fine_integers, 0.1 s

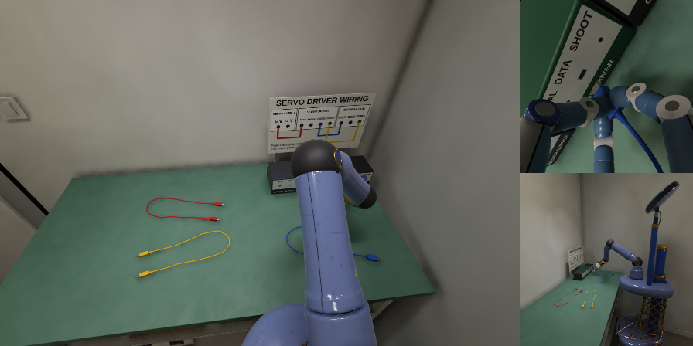R 630 -219 60, 74 0 -67, -67 2 -74, 5, tips 0 -4 141, 13 4 145, -13 4 145. Base. Camera 23 141 752, 73 -9 -68, -12 -99 0
62997,-21944,5964,-17105,17433,-7536,453,0,-357,14097,1331,388,14464,-1282,373,14467,0,0,0

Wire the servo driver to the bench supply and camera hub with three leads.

63469,-21853,6037,-17237,17347,-7575,1705,0,-358,14198,-2270,-524,11662,2313,-428,11669,6,-5,0
